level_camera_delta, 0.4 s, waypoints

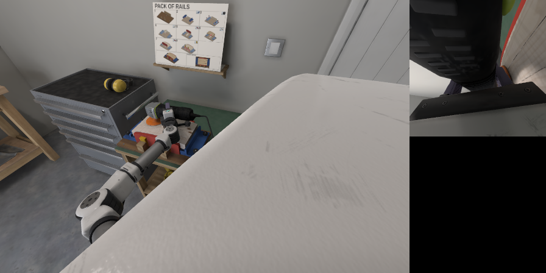R -195 481 744, -22 6 97, 7 100 -4, 61. Base. Head -52 42. Camera 666, 0 67 74, 100 0 0

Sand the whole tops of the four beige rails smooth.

R522498492499501500490 B500500500
